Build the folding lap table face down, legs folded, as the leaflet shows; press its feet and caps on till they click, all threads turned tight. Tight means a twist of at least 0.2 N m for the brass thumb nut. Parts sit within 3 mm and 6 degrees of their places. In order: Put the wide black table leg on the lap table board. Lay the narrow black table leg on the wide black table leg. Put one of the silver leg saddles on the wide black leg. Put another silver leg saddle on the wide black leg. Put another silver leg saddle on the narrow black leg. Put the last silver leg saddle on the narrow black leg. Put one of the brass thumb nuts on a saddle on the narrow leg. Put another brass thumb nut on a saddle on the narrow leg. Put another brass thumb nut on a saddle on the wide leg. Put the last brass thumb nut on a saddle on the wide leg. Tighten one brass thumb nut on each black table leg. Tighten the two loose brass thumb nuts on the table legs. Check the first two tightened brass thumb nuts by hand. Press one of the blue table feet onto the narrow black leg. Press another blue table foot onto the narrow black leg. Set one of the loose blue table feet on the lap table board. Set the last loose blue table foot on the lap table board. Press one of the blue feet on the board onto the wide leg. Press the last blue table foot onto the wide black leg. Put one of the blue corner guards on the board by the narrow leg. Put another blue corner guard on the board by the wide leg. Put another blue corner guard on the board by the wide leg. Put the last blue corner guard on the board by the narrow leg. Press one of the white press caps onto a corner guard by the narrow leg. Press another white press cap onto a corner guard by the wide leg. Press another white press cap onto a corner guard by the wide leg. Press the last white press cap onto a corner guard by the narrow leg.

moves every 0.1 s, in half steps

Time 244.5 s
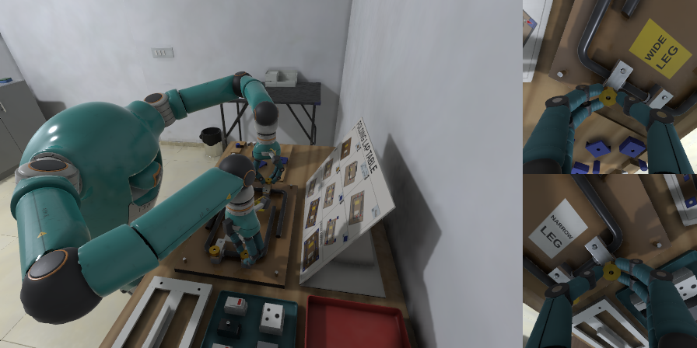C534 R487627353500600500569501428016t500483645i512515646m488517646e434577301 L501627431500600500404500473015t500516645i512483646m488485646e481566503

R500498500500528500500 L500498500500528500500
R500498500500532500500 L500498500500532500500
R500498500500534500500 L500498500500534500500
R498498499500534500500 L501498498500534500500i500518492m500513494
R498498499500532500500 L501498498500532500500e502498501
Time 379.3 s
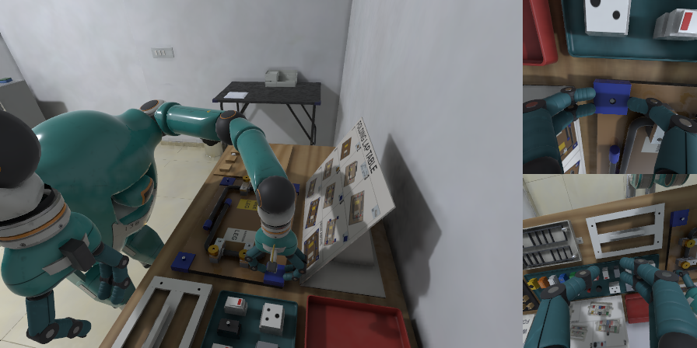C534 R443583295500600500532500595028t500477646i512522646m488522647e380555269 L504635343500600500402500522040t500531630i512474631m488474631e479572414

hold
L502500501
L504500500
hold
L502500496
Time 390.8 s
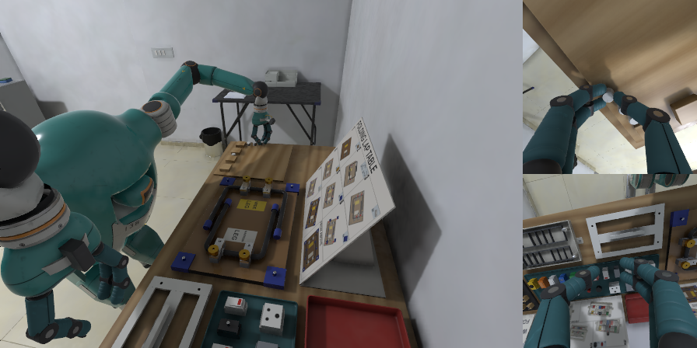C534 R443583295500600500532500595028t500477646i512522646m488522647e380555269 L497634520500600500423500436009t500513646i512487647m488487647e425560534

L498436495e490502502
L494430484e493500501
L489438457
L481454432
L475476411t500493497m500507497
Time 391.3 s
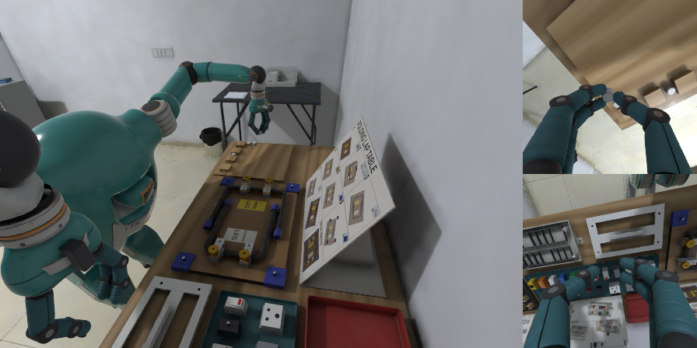C534 R443582295500600500532500595028t500477646i512522646m488522647e380555269 L494618511500600500423500436009t500513646i512487646m488488647e423560535

L471492401i500505498
L469500395e521502497
L469500395e531504494
L469500394
L469500394
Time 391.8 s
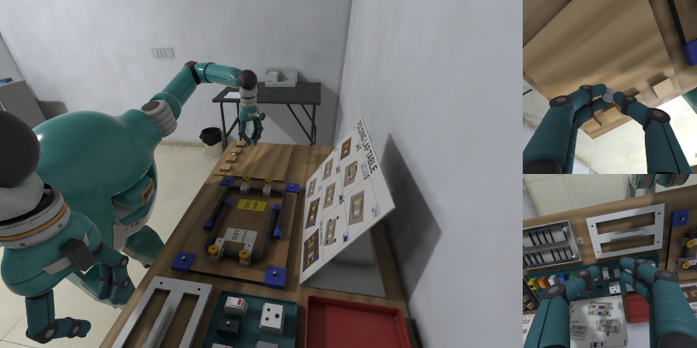C534 R443582295500600500532500595028t500477646i512522646m488522647e380555269 L485617483500600500423501436008t500513646i512488646m488488647e430559533

L469502395
L469500395
L469500394
L469500394498498499500
L469500394
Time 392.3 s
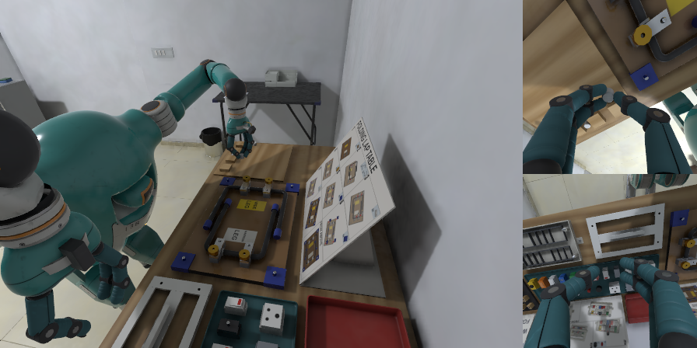C534 R443582295500600500532500595028t500477646i512522646m488522647e380555269 L476617455500600500423500436008t500513646i512488646m488488647e449557525

L469500395e591484431
L469500395e589482420
L468500393e587482406
L468502393e581486399
L468500393e572486390
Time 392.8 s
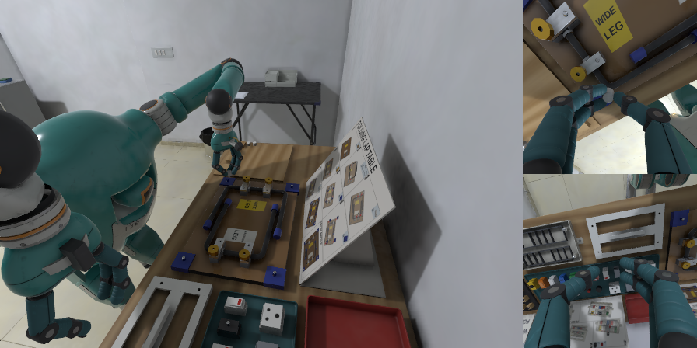C534 R443583295500600500532500595028t500477646i512522646m488522647e380555269 L467617427500600501424501435008t500513646i512488646m488488647e473553501

L467500395e559486384
L469500395e548486381
L467500395e536486378
L467498395e524488379
L467500395e515494380
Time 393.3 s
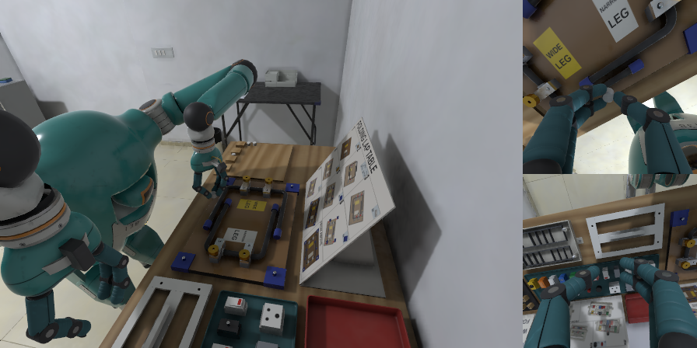C534 R443582295500600500532500595028t500477646i512522646m488522647e380555269 L458617399500600501424501435008t500513646i512488646m488488647e485550468

L469500395e505496383
L469500395e494494387
L466500396
L466500396
L468506402
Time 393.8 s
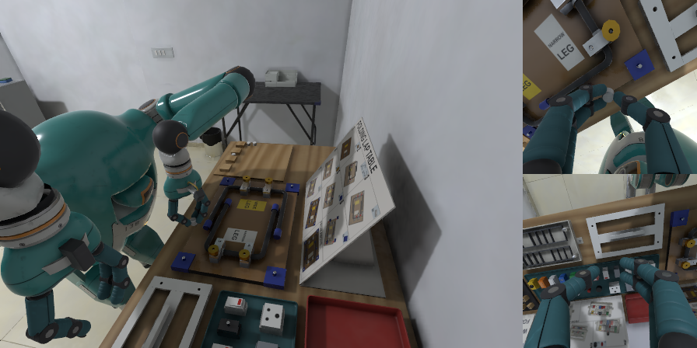C534 R443582295500600500532500595028t500477646i512522646m488522647e380555269 L449617371500600501424501435008t500513646i512488646m488488647e483549437

L474524418
L482542439
L492546465
L497538488
L501522498
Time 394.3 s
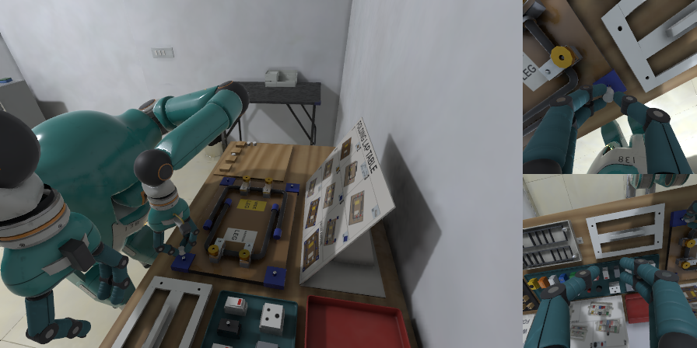C534 R443582295500600500532500595028t500477646i512522646m488522647e380555269 L445626357500600501424500435008t500513646i512488646m488488647e479555422

L500508500
L500500500498502499500
hold
L500502500
L499510502500498500500
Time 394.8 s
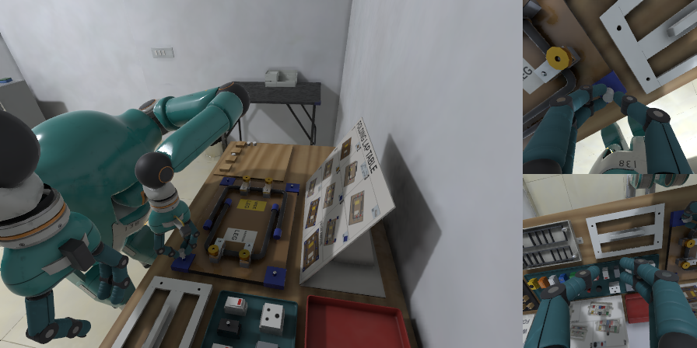C534 R443582295500600500532500595028t500477646i512522646m488522647e380555269 L445627357500600499423500436008t500513646i512488646m488488647e480556422

L497518503
L497518501e498502495
L498514499
hold
L499504502
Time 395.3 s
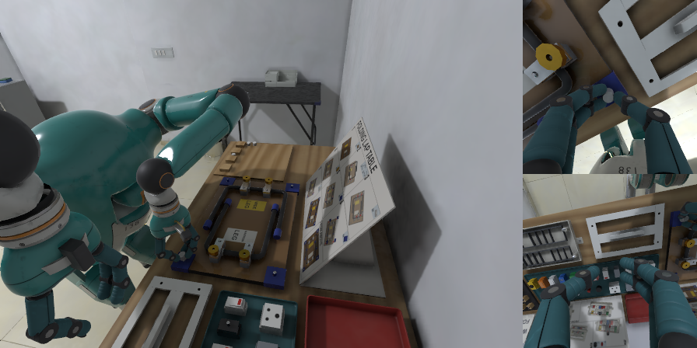C534 R443582295500600500532500595028t500477646i512522646m488522647e380555269 L444631357500600500424500435008t500513646i512488646m488488646e480556422

Lt500492497m500506499
L500502500
Lt500490495i500506498m500508497
L500506500t500483491i500512495m500514494
L500514500t500481490i500514494m500516493
